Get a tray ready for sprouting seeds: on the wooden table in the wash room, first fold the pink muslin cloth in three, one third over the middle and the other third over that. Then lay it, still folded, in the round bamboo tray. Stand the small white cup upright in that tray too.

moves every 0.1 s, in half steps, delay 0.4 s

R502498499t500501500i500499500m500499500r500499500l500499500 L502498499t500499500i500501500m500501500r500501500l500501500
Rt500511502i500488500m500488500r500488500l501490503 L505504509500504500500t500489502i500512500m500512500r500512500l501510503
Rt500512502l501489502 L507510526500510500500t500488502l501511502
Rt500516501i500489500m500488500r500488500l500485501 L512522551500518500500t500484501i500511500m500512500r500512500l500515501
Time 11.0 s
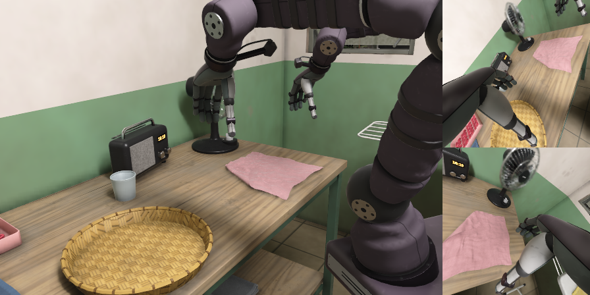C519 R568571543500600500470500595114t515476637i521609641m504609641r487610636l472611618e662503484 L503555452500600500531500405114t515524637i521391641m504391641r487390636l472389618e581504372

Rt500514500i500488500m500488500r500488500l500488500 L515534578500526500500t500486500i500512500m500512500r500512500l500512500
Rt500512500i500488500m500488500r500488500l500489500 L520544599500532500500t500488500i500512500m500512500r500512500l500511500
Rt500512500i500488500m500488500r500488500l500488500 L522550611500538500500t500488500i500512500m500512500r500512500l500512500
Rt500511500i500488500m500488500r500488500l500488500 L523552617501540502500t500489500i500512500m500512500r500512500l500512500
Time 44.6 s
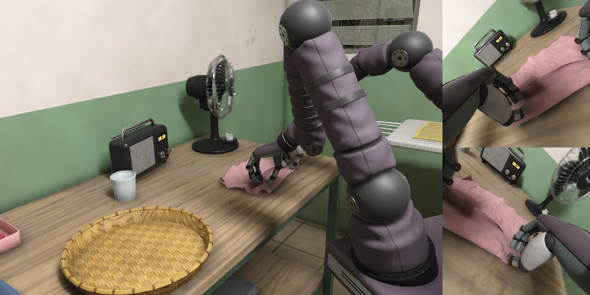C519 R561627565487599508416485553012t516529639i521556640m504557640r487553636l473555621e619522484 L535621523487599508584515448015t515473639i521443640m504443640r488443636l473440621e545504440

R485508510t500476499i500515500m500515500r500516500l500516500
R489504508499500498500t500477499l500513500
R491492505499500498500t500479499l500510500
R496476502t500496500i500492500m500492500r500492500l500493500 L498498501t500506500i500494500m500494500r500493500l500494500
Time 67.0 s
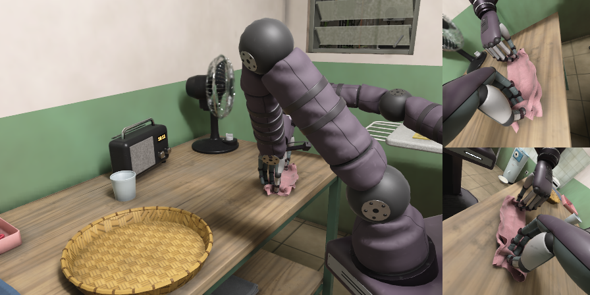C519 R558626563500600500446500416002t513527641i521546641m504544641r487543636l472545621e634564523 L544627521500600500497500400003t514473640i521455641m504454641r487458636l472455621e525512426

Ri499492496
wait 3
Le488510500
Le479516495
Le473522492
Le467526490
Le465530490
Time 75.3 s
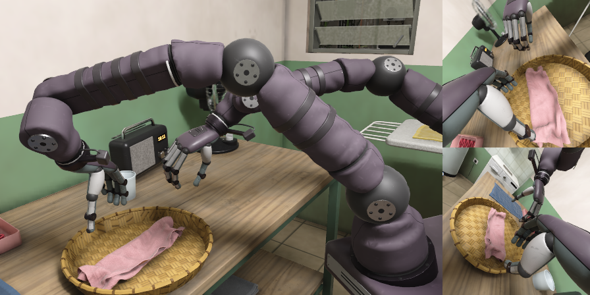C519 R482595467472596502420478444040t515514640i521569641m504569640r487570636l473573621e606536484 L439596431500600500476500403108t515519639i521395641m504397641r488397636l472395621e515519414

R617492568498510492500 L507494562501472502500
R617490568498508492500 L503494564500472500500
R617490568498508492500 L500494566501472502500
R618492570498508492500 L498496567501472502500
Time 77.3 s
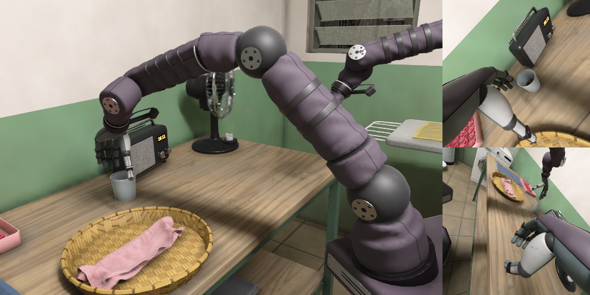C519 R582590528493600502405494469040t515514640i521569641m504569640r487570636l473573621e685510495 L430596494501600500559499419112t515521638i521395641m504395641r487394636l472395621e524515435

R591494553498506492500 L480504568499478503500
R567494539499504494500 L487502551499484503500
R541496521 L492500527
L497498511501496502500
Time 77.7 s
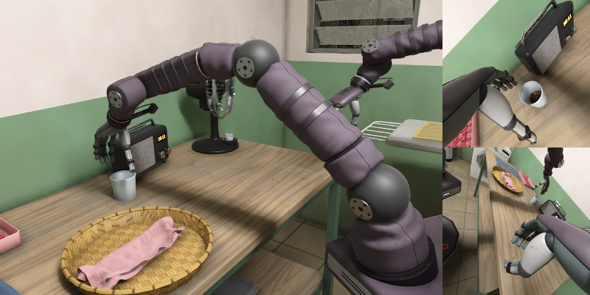C519 R602589540497600501404497474040t515514640i521569641m504569640r487570636l473573621e692510491 L425598509501600500571500430112t515521638i521395641m504395641r487394636l472395621e522522448

hold
hold
hold
L504514500
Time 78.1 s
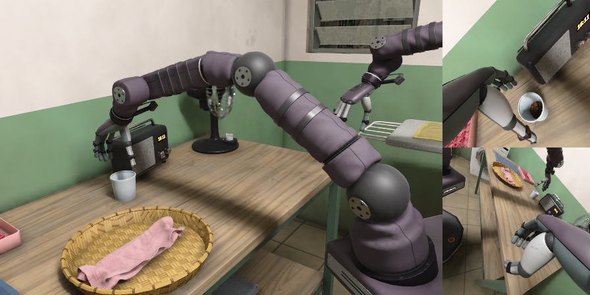C519 R613588547500600500403500476040t515514640i521569641m504569640r487570636l473573621e695510490 L423598517500600499577500437112t515521638i521395641m504395641r487394636l472395621e522528458

L505532502
L506552503
L506560503
L505564502
L503562501
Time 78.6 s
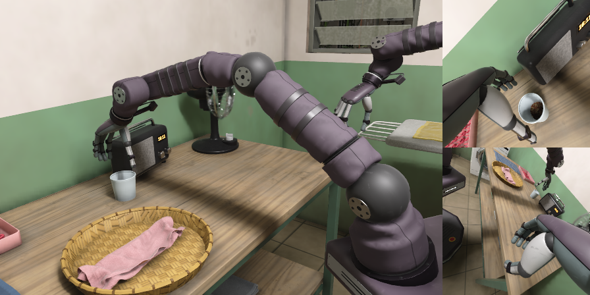C519 R613588547500600500403500476040t515514640i521569641m504569640r487570636l473573621e695510489 L422599517499600500578500437112t515521638i521395641m504395641r487394636l472395621e522529458

L502556499
L502548499
L502530499
hold
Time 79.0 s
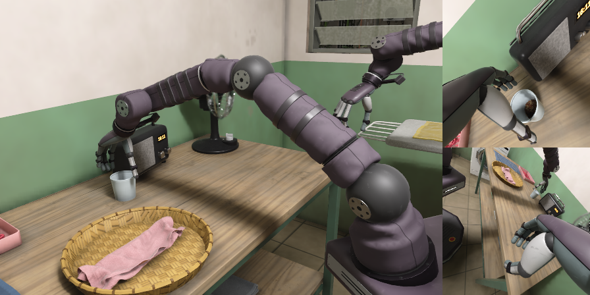C519 R613588547500600500403500476040t515514640i521569641m504569640r487570636l473573621e695510489 L423609518500600500578500437112t515521638i521395641m504395641r487394636l472395621e521531460

hold
hold
hold
Lt500491501i500505500m500505500r500506500l500505500
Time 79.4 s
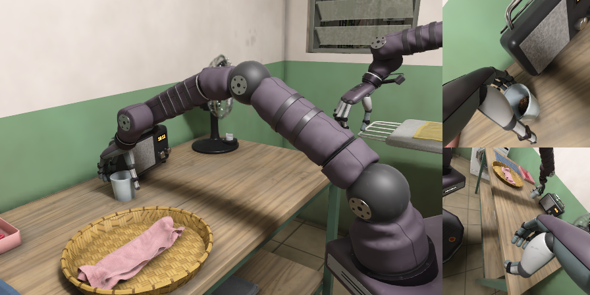C519 R613588547500600500403500476040t515514640i521569641m504569640r487570636l473573621e695510489 L423618518500600500578500437112t515521638i521395641m504395641r487394636l472395621e520534461

hold
Lt500492501i500505500m500505500r500506500l500505500
Lt500494500i500505500m500505500r500506500l500505500
Lt500494500i500505500m500505500r500506500l500505500
Li500505500m500505500r500505500l500504500
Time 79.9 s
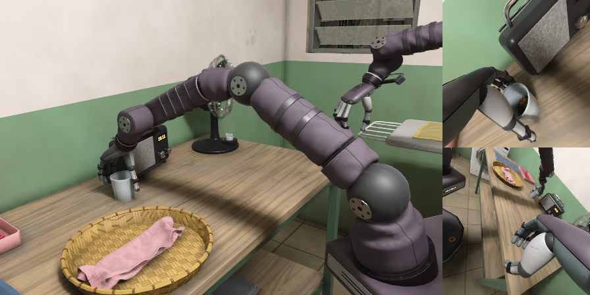C519 R613588547500600500403500476040t515514640i521569641m504569640r487570636l473573621e695510489 L423618518499600500578500437104t515516639i521398641m504397641r487397636l473398621e520534461

Lt500495500i500505500m500505500r500505500l500504500
Lt500495500i500505500m500505500r500505500l500505500
Lt500495500i500505500m500505500r500505500
Lt500495500i500505500m500505500r500505500l500505500
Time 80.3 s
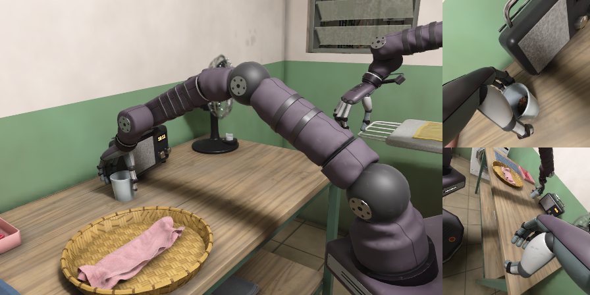C519 R613588547500600500403500476040t515514640i521569641m504569640r487570636l473573621e695510489 L423618518499600500578500437089t515507640i521404641m504404641r487405636l473405621e520534461

Lt500495500i500505500m500505500r500505500l500505500
Li500505500m500505500r500505500l500505500
Lt500497500i500505500m500505500r500505500l500505500
Lt500502500i499500500m500505500r500505500l500505500
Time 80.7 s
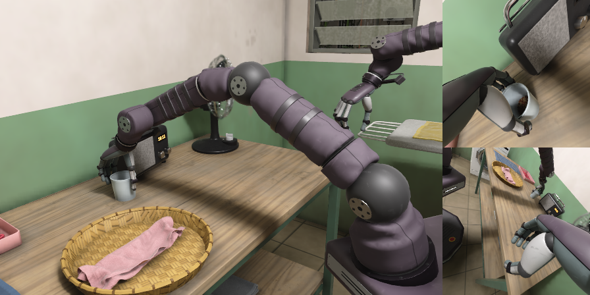C519 R613588547500600500403500476040t515514640i521569641m504569640r487570636l473573621e695510489 L423618518499600500578500437076t515502640i521410641m504410641r487411636l473410621e520534461

Li500499500m500505500r500505500l500505500
Lt500499500i500501500m500500499r500503500l500501500
Lt500493501i500504500
Lt500489500i500506499m500500499
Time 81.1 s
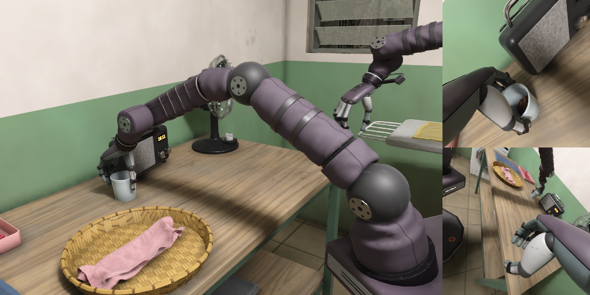C519 R613588547500600500403500476040t515514640i521569641m504569640r487570636l473573621e695510489 L423618518499600500578500437068t515498640i521415641m504416641r487418636l473417621e520534461

Lt500490500i500506499m500503500
Lt500490500i500507500m500505500r500501500l500501500
hold
hold
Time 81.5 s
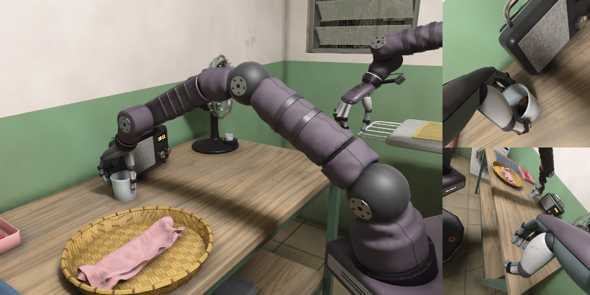C519 R613588547500600500403500476040t515514640i521569641m504569640r487570636l473573621e695510489 L423618518500600500578500437067t515498640i521415641m504416640r488421636l473419621e520534461

L504480498i500507499
L503460496e508492502
L503432494
L505414488500500500500
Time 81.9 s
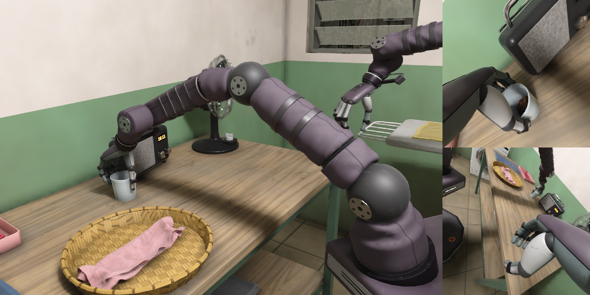C519 R613588547500600500403500476040t515514640i521569641m504569640r487570636l473573621e695510489 L423618518500600500578500437065t515497640i521416641m504417641r488422636l473420621e520534461

L514414463
L523428430
L533454402
L538472386
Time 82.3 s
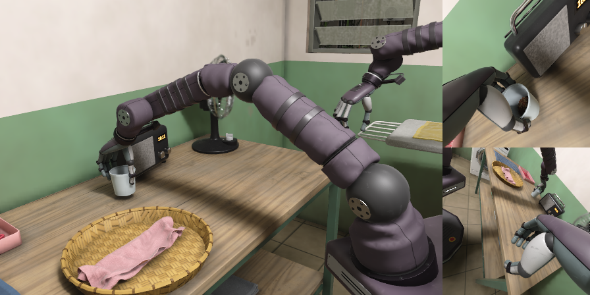C519 R613588547500600500403500476040t515514640i521569641m504569640r487570636l473573621e695510489 L423612518500600500578500437065t515497640i521417641m504418641r488422636l473420621e521532461

L539486379
L537492375
L530496372
L525498370
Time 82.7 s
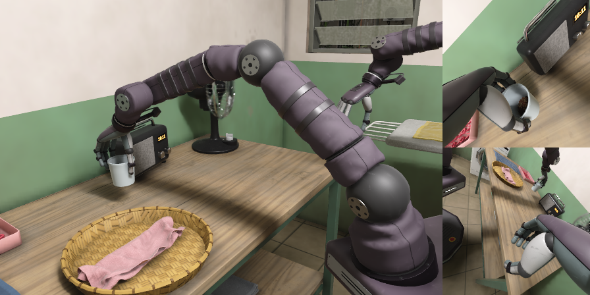C519 R613588547500600500403500476040t515514640i521569641m504569640r487570636l473573621e695510489 L427601506499600500578501437065t515497640i521417641m504418641r488422636l473420621e525522453

L513500370
L505504372
L496514379
L492526390
